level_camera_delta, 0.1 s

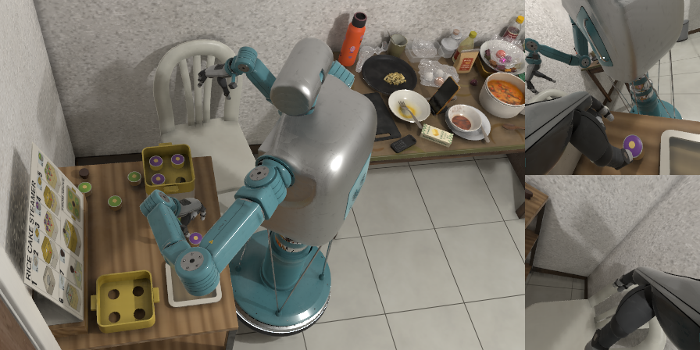R -4 1492 1416, 0 100 0, -88 0 47, 96, tips 15 -12 123, 21 106 124, 4 106 125. L -36 1522 865, 18 97 -14, -56 -1 -83, 40, tips 15 -9 124, 15 -85 126, 6 -44 74. Base. Camera 1624, 9 81 57, 99 -12 0

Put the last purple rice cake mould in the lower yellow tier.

R500500500 L503529494495501493501t500500500i500500500m500500500 B500500500
